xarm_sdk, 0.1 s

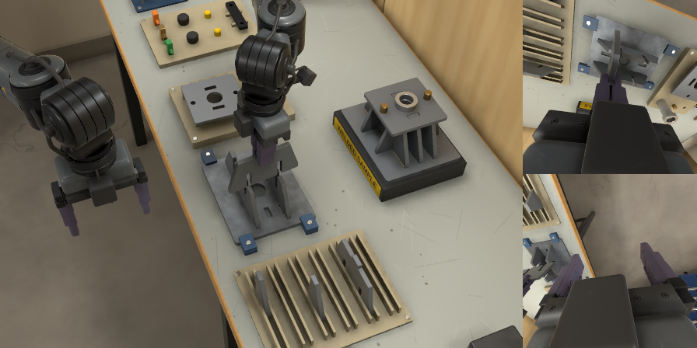R 355 -102 246, 0 0 -100, 0 -100 0, 94. L 266 173 159, 0 0 -100, -100 -10 0, 8. Base. Camera 990 -113 1070, -59 23 -78, 37 93 -1
right.set_servo_cartesian([354.9, -102.3, 245.9, -180.0, 0.1, 0.0])
right.set_gripper_position(850)
left.set_servo_cartesian([265.9, 173.0, 158.7, -180.0, -0.3, -84.3])
left.set_gripper_position(70)
base.move(0.0, 0.0, 0.0)

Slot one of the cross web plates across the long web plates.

right.set_servo_cartesian([355.5, -102.3, 246.1, -180.0, 0.0, 0.0])
left.set_servo_cartesian([252.7, 175.0, 151.7, -180.0, -0.3, -89.3])
left.set_gripper_position(0)
base.move(0.1, 0.0, 0.0)
